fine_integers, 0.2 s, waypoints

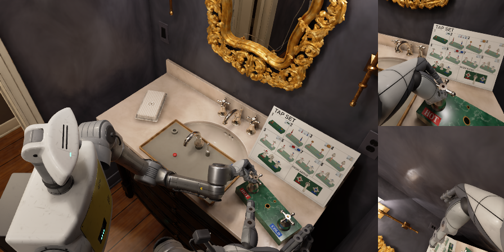R 582 -147 688, 50 85 -13, 86 -51 -3, 104, tips 9 -10 133, 25 112 135, 7 113 135, -11 113 131. L 680 302 137, 67 -16 -73, -24 -97 0, 6, tips 16 -35 134, 17 -67 135, 7 -48 68, -11 -47 60. Base. Camera 402 -435 1288, -1 67 -74, 100 0 -1
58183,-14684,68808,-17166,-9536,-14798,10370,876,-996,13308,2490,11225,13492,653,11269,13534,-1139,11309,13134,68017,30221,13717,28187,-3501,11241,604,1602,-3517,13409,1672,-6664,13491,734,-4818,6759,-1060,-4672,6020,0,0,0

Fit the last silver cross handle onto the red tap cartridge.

58259,-14654,68781,-17180,-9549,-14791,10370,876,-993,13308,2491,11221,13493,655,11266,13535,-1140,11305,13136,67980,30249,12432,28212,-3493,11133,0,1702,-6517,12109,2193,-3715,12237,729,-4821,6803,-1059,-4680,6023,-2,2,0
